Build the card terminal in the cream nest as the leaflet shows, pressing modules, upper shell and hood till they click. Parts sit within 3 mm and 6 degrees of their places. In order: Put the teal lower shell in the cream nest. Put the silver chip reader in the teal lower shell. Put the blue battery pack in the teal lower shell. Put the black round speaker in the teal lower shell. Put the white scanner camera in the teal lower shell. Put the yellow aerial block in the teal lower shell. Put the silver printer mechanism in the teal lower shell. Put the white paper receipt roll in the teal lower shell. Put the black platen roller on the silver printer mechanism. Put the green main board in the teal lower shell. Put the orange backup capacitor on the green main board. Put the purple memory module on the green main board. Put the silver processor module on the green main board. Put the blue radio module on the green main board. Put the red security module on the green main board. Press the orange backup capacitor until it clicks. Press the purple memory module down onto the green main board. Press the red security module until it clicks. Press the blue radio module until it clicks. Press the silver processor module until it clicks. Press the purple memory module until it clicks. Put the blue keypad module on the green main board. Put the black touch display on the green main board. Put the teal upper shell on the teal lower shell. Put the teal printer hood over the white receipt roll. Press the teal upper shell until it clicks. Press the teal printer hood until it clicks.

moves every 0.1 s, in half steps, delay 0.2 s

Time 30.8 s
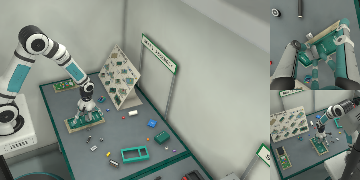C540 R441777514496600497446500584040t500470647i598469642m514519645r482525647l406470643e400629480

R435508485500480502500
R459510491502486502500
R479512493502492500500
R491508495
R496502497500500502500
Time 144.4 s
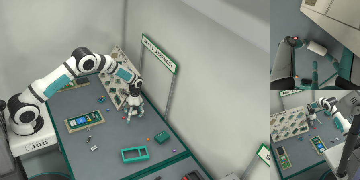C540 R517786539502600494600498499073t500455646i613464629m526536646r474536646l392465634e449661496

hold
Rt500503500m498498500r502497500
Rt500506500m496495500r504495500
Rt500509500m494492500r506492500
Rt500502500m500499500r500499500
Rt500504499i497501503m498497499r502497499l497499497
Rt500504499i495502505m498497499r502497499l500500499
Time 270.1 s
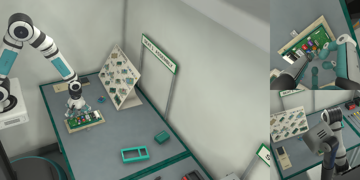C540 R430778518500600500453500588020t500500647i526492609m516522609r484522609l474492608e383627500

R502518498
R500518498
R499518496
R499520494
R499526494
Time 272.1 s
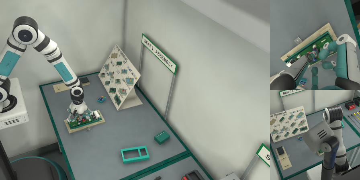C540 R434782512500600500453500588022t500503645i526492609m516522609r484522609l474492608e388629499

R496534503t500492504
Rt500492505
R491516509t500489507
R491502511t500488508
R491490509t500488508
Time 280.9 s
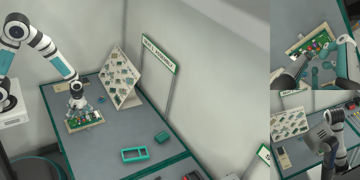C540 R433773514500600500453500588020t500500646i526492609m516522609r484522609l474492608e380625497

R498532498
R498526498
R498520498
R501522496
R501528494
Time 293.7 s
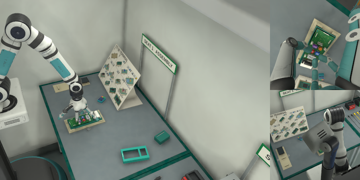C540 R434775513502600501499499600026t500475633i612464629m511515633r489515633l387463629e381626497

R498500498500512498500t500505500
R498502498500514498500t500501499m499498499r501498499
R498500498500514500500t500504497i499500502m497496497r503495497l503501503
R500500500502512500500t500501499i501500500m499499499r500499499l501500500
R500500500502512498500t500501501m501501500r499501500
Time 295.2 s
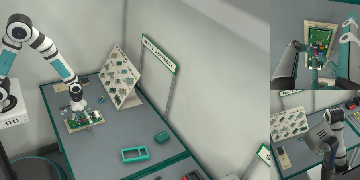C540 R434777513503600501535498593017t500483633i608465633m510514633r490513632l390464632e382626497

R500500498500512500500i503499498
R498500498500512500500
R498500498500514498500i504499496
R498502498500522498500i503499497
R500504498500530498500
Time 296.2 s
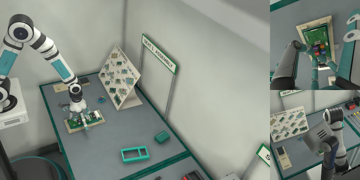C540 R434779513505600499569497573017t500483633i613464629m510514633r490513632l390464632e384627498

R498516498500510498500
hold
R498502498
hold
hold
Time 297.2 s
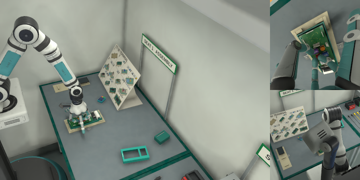C540 R434784513504600498579498562017t500483633i613464629m510514633r490513632l390464632e388630500

R498508498
R498508498
R498506498
hold
hold
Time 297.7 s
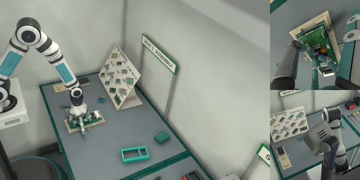C540 R434786512504600498579498562017t500483633i613464629m510514633r490513632l390464632e390631500

R498502498t500502500m499499500r501499500l498499498
Rt500505500m498496500r503497500
R498502498t500505500
Rt500505500m498496501r503496501
Rt500500499m501500500r502496500
Rr503496500
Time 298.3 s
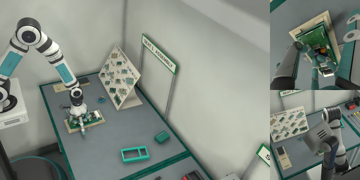C540 R434786513505600498579498562011t500486633i613464629m508512632r492511632l390464631e390631501

Rt500502498m500499499r501499499
Rt500505498i497501503m499498500r501499498l500500499
Ri494502505m498498500l502501502
Rr501498498l503501502
R500500498t500503499i494502505r501497498l502500502
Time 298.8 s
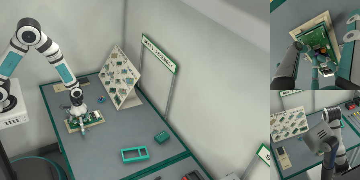C540 R434786512505600498579498562010t500487633i612464630m508512633r493510633l391465633e390631500

Ri494502505m499497498
R500496500i494502504l504501503
R500494500l503501502
R498492498
R498488498i499500501r502498498l502501502
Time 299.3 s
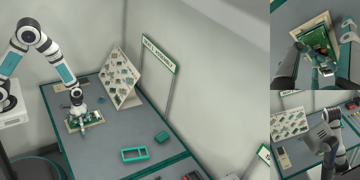C540 R434786512504600498579498562009t500487633i602467638m508511633r493510633l395466636e390631500

R498484498l503501502
R498484498l502501502
R498484498l499500499
R500486500l499500499
R500490500i501500499l497499497
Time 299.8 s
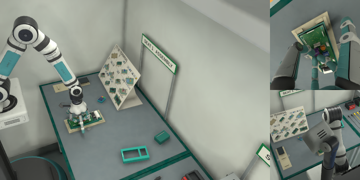C540 R434782512504600498579498562009t500487633i600467639m508511632r493509633l398467638e387629500

hold
R498498498
hold
R498500498500502500500
R500502498496512503500
R500504498491524507500
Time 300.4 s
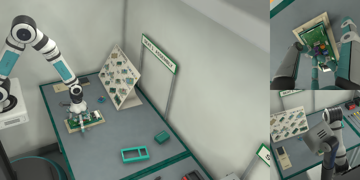C540 R434781512504600498579498562009t500487633i601467638m508511632r493509633l399467639e386628499

R498504498489526509500
R498504498491522507500m498499499
R498506498493516507500
R498506498495512505500
R500504498497510504500
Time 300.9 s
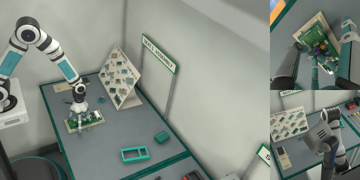C540 R434782512498600490588506546009t500487633i601467638m508511632r493509633l399467639e389631502

R500504498498506502500
R500504498
R498504498
hold
hold
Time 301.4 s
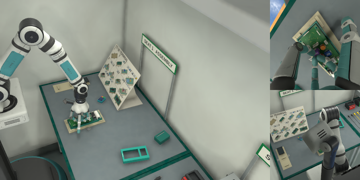C540 R434784512494599487591511539009t500488633i601467638m507512633r493509633l399467639e391633503

hold
R500498500506496503500
R502500500507494505500
R502500498505494505500
R500500498504496503500
R498502498
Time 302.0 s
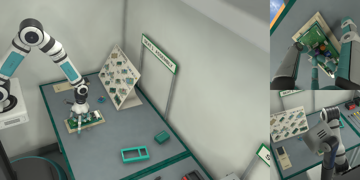C540 R434784512493599490590511541009t500488633i601467638m507512633r493509633l399467639e392633502

hold
R498504500
R498504500
Rm499498499r503499498
R500500498
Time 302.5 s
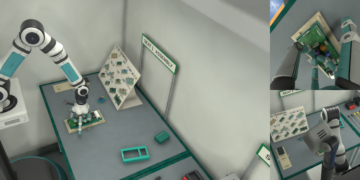C540 R434785512491599492589512543009t500488633i601467638m507512633r493509633l399467639e393634502

hold
hold
R498502498t500503497
R498504498i499500501
Rr501498499l496499497
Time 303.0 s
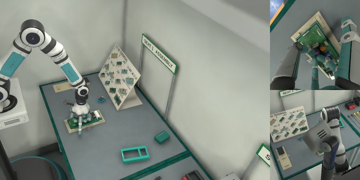C540 R434786512491599492589512544009t500487634i601467638m507511632r494509632l399467639e393634502

hold
R498502498
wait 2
Ri499500500m500500501
R497502496
hold
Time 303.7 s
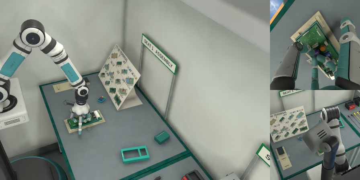C540 R434786512491599492589511544008t500487633i600467639m507511632r493509632l397467638e393634502

hold
Rt500503498
Rt500501499r500500499l499500499
Rt500499500m500501500r500501500l499500500
Rm501501500
Rt500498500r499501500
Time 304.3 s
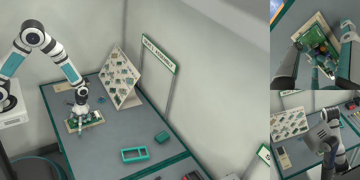C540 R434786512492599492589511544009t500487633i599468639m507511632r493509632l398467638e393634502

Rm501502501r499502500l499500500
Rt500498500m502503501r499502500l501500501
Rr499502500l501500501
Rm503503502l501500500
Rm502503502
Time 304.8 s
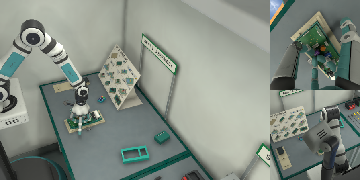C540 R434786512491599492589511543012t500485633i599468639m508512630r492511632l397467638e394634502

R500498498m503503503
R500490500
R500480500m502503503
R498466498500494502500i504499498m500501501r499501501l494498496
R498452498500488502500i508498495m499498500l493497495
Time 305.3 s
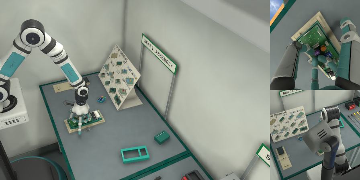C540 R434785512491599492589511543016t500484633i599468639m510514632r491512632l402468641e393634502

R498448500499482504500i509497493l488496490
R498452500499476504500t500500499i508497493l491497493
R498462500497478504500i506498495l495498496
R498472500497482504500i504499496l496499497
R500482500500488502500l496499496
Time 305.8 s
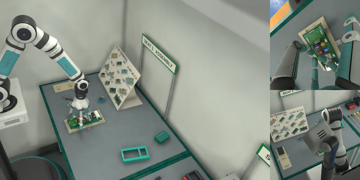C540 R434774512490599490582514555016t500484633i608465633m510513633r491512633l394466635e385628500

R500488498500492502500i501500499l496499496
R498494498
hold
hold
R498498498
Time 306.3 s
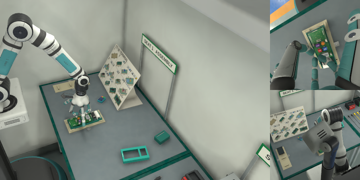C540 R434769512489599487576516563016t500484632i613464629m510513633r491512633l388464630e382626499

Rt500506503i494502506m499499503r500501505l506503506
Rt500520505i464514523m505507516r499504514l536515523
Rt500534501i434525528m504506520r498506519l565526527
Rt500534494i426528520m504506517r499506515l574530519
Rt500521493m502503508l553521507
Rt500510494m500501502r499503503l528511500
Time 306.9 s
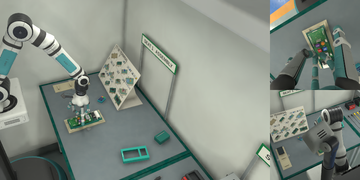C540 R434769512489599487576516563022t500509638i571480654m515520651r488519650l429481654e382626499

Rt500501500i485505498m498498499r502497500
Rt500496503i489503495m497496496r503496496l511502496
Rt500491507i489501485m496495485r503494484l512500485
Rt500481512i493499467m500499467r498499467l508497466
Rt500484510i504495459m502503460r494505463l497494459
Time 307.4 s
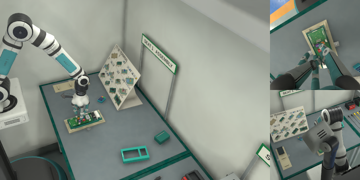C540 R434769512489599488576516563029t500522633i527495656m514520654r489519654l471497656e382626499

Rt500486509i509495468m504507471r496507471l491494468
Rm502507483r498506485l492496484
Rt500493503r498503493
Ri502499498m502502497r499502497l498499498
R498498498500498500500t500496502r499502497l499500499
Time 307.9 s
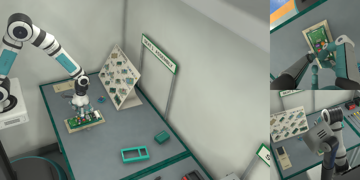C540 R434769512489599488576516563020t500505644i524492610m514520611r485520612l476492610e382626499

R498500498500490500500
R500502500498480502500
R498506502495462505500
R498508502493446507500
R496508501489436509500
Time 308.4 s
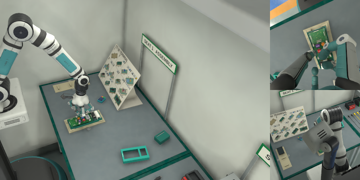C540 R434770512490598485568518571020t500500646i526491608m516522608r484522608l474492608e382627500

R494508501487430506500
R494510503487428504500
R494510501487428504500
R496512501488428502500
R496514501488432500500
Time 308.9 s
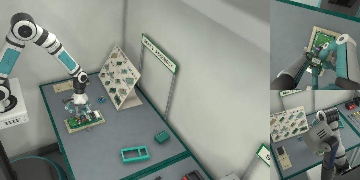C540 R433772513498595470511530595020t500500646i526491608m516522608r484522608l474492608e383628505

R496514501488442498500
R496516499492454497500
R496516499496470497500
R496516497498484500500
R498510498498494500500
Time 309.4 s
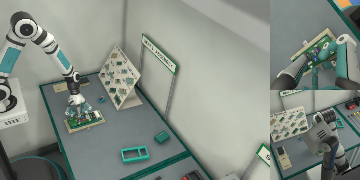C540 R433777513517592464461539583020t500500646i526491608m516522608r484522608l474492608e382629510

hold
hold
hold
R500506498
R503514496
R503514496
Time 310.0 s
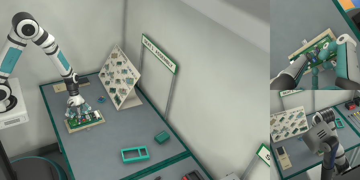C540 R433779514519591464457541581020t500500646i526491608m516522608r484522608l474492608e383630512

R502508498
R500506498
R498506498
R498508498
R498512498
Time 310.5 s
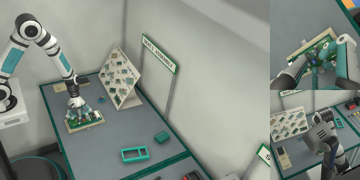C540 R433782513519591464457541581020t500500646i526491608m516522608r484522608l474492608e385632513

R500518498
R500522498
R500526498
R501528496
R501528496
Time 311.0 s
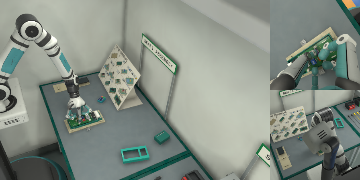C540 R433782514519591463458541581021t500499647i526491608m516522608r484522608l474492608e386633514

Rt500502499
hold
Rt500503499
hold
R501522496t500503499
R501514496
R501508494t500503498
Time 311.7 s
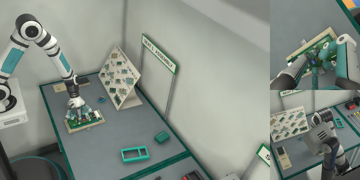C540 R433782514520591463458542580021t500499647i526491608m516522608r484522608l474492608e386633514

R501500496
R501494496t500503498
R499488496
R498472498506500503500t500499501
R498464498511500506500t500498501
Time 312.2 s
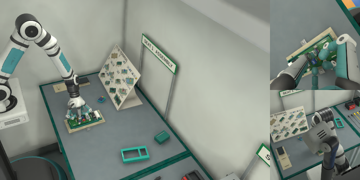C540 R433782513519591464457541581021t500502646i526491608m516522608r484522608l474492608e385632513

R499472494517500508500
R501484494521500511500
R503488496524500513500
R501488496524500513500
R501488496525500511500
